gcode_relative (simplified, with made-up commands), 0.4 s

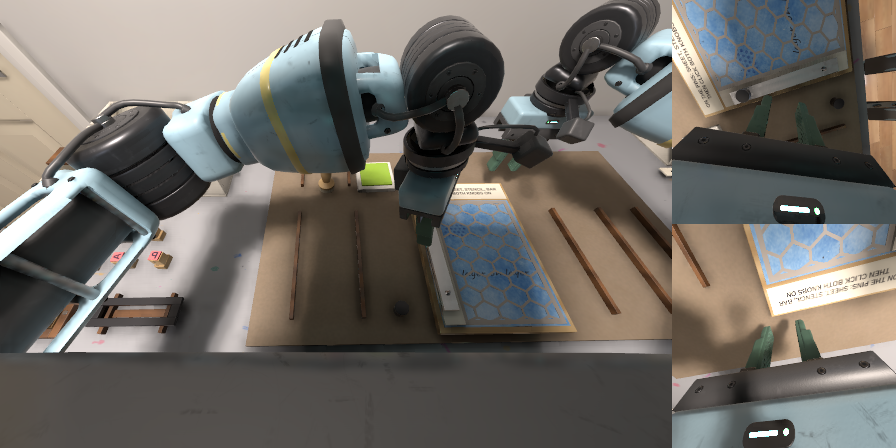R 563 -328 68, 1 1 -100, -1 100 1, 32. L 401 -139 93, -12 -23 -97, -87 49 -1, 34. Base. Head 0 57. Camera 209 0 397, 54 0 -84, 0 -100 0

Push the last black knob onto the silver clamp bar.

T2 G91 G1 X-71.7 Y31.2 Z-15.3 A0.0 B0.2 C0.0 S37.4
